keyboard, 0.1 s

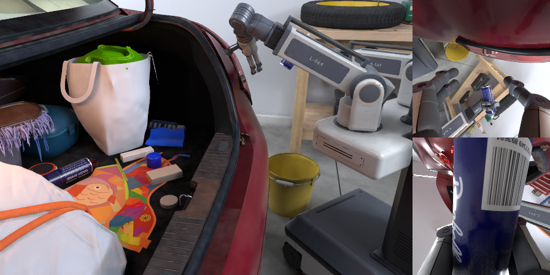R 351 282 1482, -78 -30 -55, 39 46 -80, 0, tips 0 -5 143, 12 2 140, -12 0 142. L 158 304 1312, 20 71 68, -38 -58 72, 81, tips 0 50 145, 12 -48 147, -12 -49 146. Camera 1193, -1 43 90, 100 2 0

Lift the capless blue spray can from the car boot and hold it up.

L> d14 f2 w18 e1 l4
